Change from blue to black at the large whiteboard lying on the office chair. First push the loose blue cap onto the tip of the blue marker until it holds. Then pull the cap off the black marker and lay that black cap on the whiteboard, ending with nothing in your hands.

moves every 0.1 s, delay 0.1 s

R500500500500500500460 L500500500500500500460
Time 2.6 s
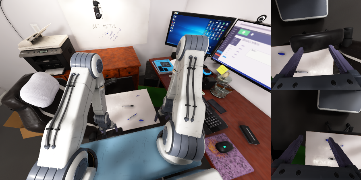C548 R550675326500600500402500480080e553539338 L453684307500600500402500480080e455549327

R496501504501496501500 L504500505501503499500
R490502511503490502500 L510500513503508498500
R482503519505483503500 L517500524506513497500
R476503525507477504500 L523500532508518496500
R470502526508473506500 L528499539509522496500
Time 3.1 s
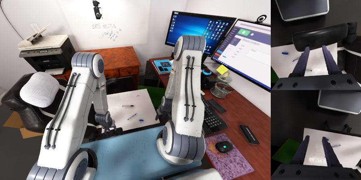C548 R546676331497600504406499465040e549540339 L457684313503600505400503492040e457549327

R465501524509469507500 L532499544510525495500
R462499520510467507500 L535499548511528495500
R461497517510466507500 L536499549512529496500
R462498515510466507500 L536499550513529496500
R464502515510465507500 L536499549513529497500
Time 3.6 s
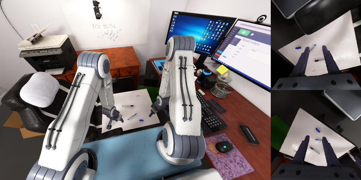C548 R531676339484598513431498428040e542541341 L471684332513598517405508530040e464548325

R467508515511465507500 L536501549513529497500
R470514515511466508500 L536502549513530498500
R473520514510467508500 L535506547513529498500
R477524512509468507500 L532509543512527499500
R481525509508472506500 L528511537511523499500
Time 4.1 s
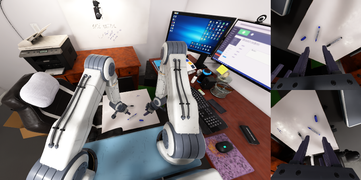C548 R519682345468594515472506404040e540549346 L485685351525593526425502566040e467553327

R485524507508476505500 L524512531510520500500
R489518505506482504500 L517510523508514500500
hold
L504502506
hold
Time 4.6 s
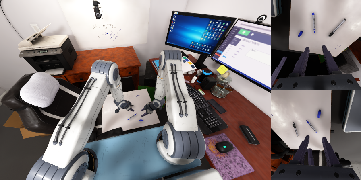C548 R515688347460591513495512401040e541558349 L492689359530591529439495579040e469559328

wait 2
R500501500 L500501500
R500504500e500504500 L500504500e499505500
R500511500e500511500 L500511500e499512500
R500520500e500520500 L500520500e499520500
R500529500e500529501 L500529500e500529501
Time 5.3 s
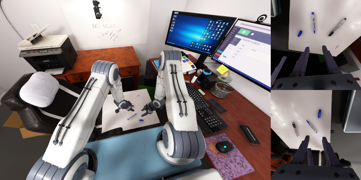C548 R515690348460591513495512401040e541560349 L492690360531591530439495579040e469561328

R500534500e500534502 L500534500500501500500e500534502
R500533500e500533501 L500533500e500533501
R500531500e500531501 L500531499e500531501
R500528500e500528500 L500528499e500528500
R500528500e500528500 L500528500e500528500
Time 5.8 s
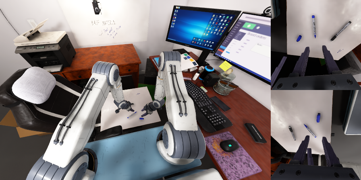C549 R508688346460591513496512401040e534559349 L485689358531591530439495579040e462560327

R500527500e500527500 L500527500e500528500
R500527500e500527500 L500527500e500527500
R500527500e500527500 L500526500e500527500
R500524500e500523499 L500523500e500524499
R500517500e500517497 L500517500e499517498
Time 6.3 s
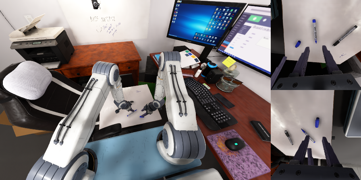C548 R515688348460591512498512401040e541559351 L492689359530591530438495578040e470559328

hold
hold
hold
hold
R500510501500500500489 L500510501500500500486
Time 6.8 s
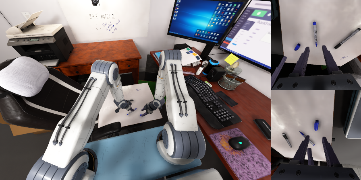C549 R514689348460591513496512401040e540558350 L491689360530591530439495579040e469559328

R500519503 L499520502
R500527504500501500500 L499528502500501500500
R500530504 L499530502
R500528503 L499528502
R500525503 L499525502
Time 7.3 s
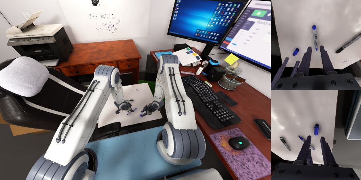C549 R514698349460591513496512401029e540568352 L491698360531591529439495579026e469568330

R500521503 L499521501
R500517503 L499517500
R500511501 L500511500
L500506500
R500502500
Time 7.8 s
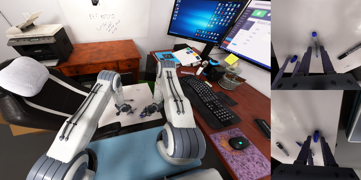C549 R514705350460591513495512401029e540574354 L491705361531591529439495579026e469575332

L500501500
hold
hold
R500500500500501500471 L500500500500500500474
hold
hold
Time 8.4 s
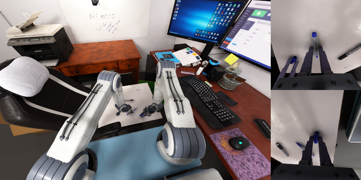C549 R514705350460591513495512401015e540574354 L491705361531591529439495579011e469575332

hold
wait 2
R500493500500496500500 L500497500
R500486501500491500500 L500495500
R500482506500487500500 L500492500
R500482512500483500500 L500491500
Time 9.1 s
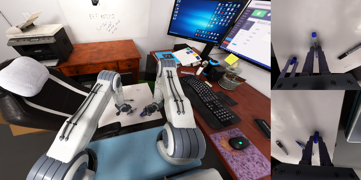C549 R514701350459591511502512401015e540571353 L491704361531591529439495579011e469574331

R500486521500481500500 L500490500
R500489528500479500500 L500490500
R501492533500478500500 L500489500
R501493536500478500500 L500489500
R500494536500478499500 L500490499
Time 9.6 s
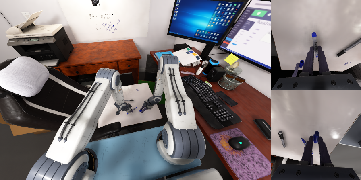C549 R514697361457590499530513405015e541566352 L491700361531590530440495579011e469570331

R499495534500478499500 L500491499
R495497529500480499500 L500491500
R492498524500482499500 L500492500
R489499517500485499500 L500493500
R489499512500488499500 L500494500
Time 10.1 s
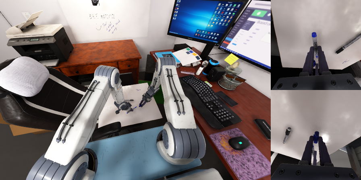C549 R511695373460591487554512417015e537570353 L491696361531591529440495579011e468566330

R491500507500492500500
L500497500
hold
hold
hold
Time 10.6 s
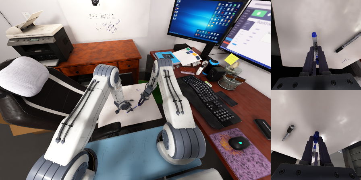C549 R509695375461591485560512421015e535571353 L491695361531591529439495579011e468565330

R495499497
R491499494
R487499491
R486500490
R485500489
R486500489
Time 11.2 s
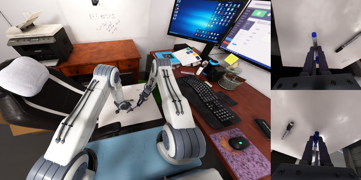C549 R505695372461591485560512421015e532570353 L491695361531591529439495579011e468565330

R486500489
R486500489
R486500489
R487499490
R489499492
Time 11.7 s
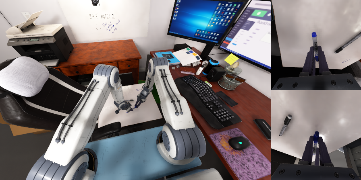C549 R500696368462591486560512421015e528568352 L490695360530591529439495579011e468565330

hold
hold
hold
R499500499
R503500502
R506500504
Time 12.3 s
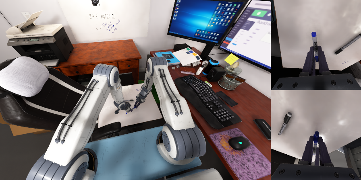C549 R500695368463592486560512421015e528568352 L490695360529591529439495579011e468565330

R506500505
hold
hold
hold
R501500501500500500500
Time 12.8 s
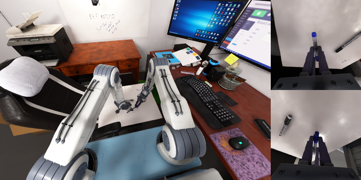C549 R501695369461591484560512421015e529569352 L491695361531591529439495579011e468565330

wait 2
R500508501 L499507499
R500515501 L499515499
R499521500 L499521499
R499521500 L499521499
R499518500 L499518499
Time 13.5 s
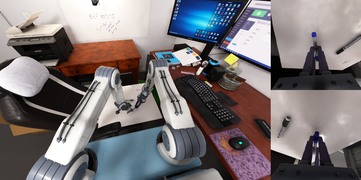C549 R501700369461591484560512421015e529574353 L491700361531591529439495579011e469570331

R499515500 L500515500
R499510500 L500510500
hold
hold
hold
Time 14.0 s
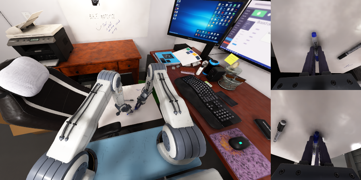C549 R501705369461591484560512421015e529578353 L491705361530591529439495579011e469574331

hold
R500500500500500500514 L501500500500500500515
hold
hold
hold
hold
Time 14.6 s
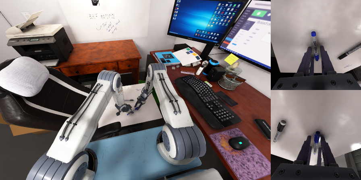C549 R501705369461591484560512421029e529578353 L491705361530591529439495579026e469574331

hold
hold
R501487498 L500487499
R501475499500502500500 L499475501500502500500
R497469506500507500500 L496468510500507500500
